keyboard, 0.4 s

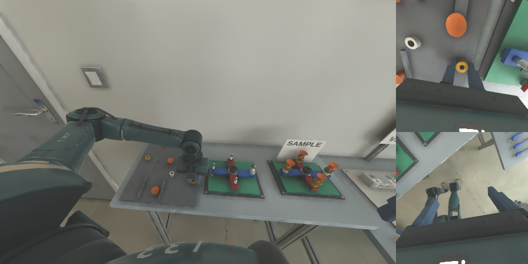R 380 247 70, 0 100 0, 91 0 -42, 110. L -19 481 306, 0 100 0, 99 0 -11, 26. Base. Camera 505, 0 61 80, 100 0 0

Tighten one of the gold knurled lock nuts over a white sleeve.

L> d36 r62 w4 q17 x26
